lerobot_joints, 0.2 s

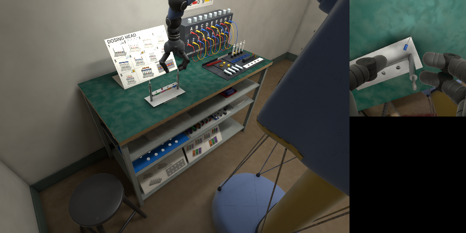R joints 116 3 -123 99 -56 21 -60, 715 125 932, -1 -1 -100, -44 -90 1, 51, tips 0 -44 172, 15 30 160, -15 29 160. Torso joints 671. Base. Camera -54 722 1474, 58 -45 -68, -62 -79 -1
{"j1.pos": 115.5, "j2.pos": 2.8, "j3.pos": -123.0, "j4.pos": 98.5, "j5.pos": -55.9, "j6.pos": 21.2, "j7.pos": -59.8, "grip.pos": 33, "thumb_x.pos": 0.0, "thumb_y.pos": -43.8, "thumb_z.pos": 171.9, "index_x.pos": 15.2, "index_y.pos": 30.3, "index_z.pos": 160.3, "middle_x.pos": -15.2, "middle_y.pos": 28.7, "middle_z.pos": 160.2, "t1.pos": 670.9, "forward.pos": 0.0, "left.pos": 0.0, "turn_left.pos": 0.0}

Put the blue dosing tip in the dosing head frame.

{"j1.pos": 114.9, "j2.pos": 2.2, "j3.pos": -125.4, "j4.pos": 98.3, "j5.pos": -53.0, "j6.pos": 20.7, "j7.pos": -68.0, "grip.pos": 25, "thumb_x.pos": 0.0, "thumb_y.pos": -33.0, "thumb_z.pos": 158.8, "index_x.pos": 15.2, "index_y.pos": 25.9, "index_z.pos": 160.3, "middle_x.pos": -15.2, "middle_y.pos": 26.2, "middle_z.pos": 159.8, "t1.pos": 672.8, "forward.pos": 0.0, "left.pos": 0.0, "turn_left.pos": 0.0}
